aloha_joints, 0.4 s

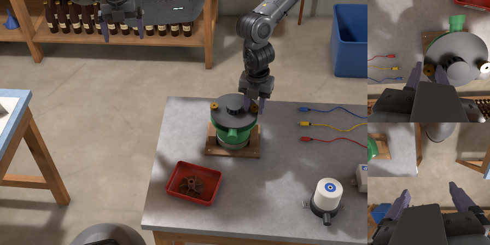R joints 140 33 -91 128 -84 50 -172, 299 -112 1158, 0 0 -100, 0 -100 0, 94. L joints 123 44 -122 109 -75 19 124, 473 263 969, 0 0 -100, -44 -90 0, 34. Torso joints 579. Base. Camera 1409 34 1973, -67 1 -74, 8 100 -6
[2.151, 0.764, -2.137, 1.896, -1.306, 0.337, 2.172, 0.36, 2.452, 0.576, -1.585, 2.230, -1.459, 0.866, -3.009, 1.00, 0.579, 0.000, 0.000, 0.000]

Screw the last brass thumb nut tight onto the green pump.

[2.147, 0.766, -2.127, 1.896, -1.314, 0.336, 2.558, 0.02, 2.455, 0.575, -1.585, 2.227, -1.462, 0.869, -3.012, 1.00, 0.577, 0.000, 0.000, 0.000]
